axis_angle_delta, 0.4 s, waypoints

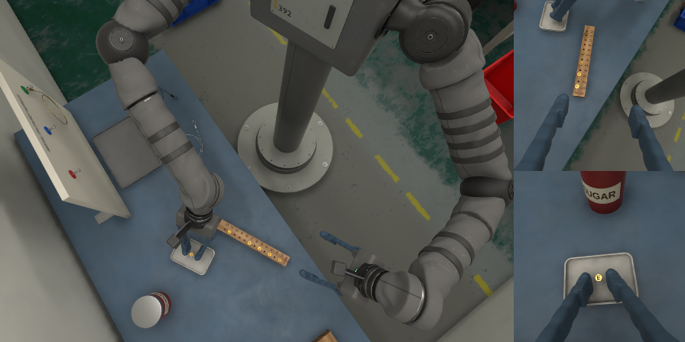R 672 65 25, 55 14 -82, 24 -97 0, 21. L 492 334 133, 5 -56 -82, -100 -9 1, 90. Camera 576 207 924, -21 -14 -97, -59 81 1

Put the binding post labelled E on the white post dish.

right position: -0.8 -0.2 2.9; rotation: 0.02 -0.77 -0.64 0.4
left position: 0.0 -0.1 -0.1; rotation: -0.41 -0.77 0.49 0.5
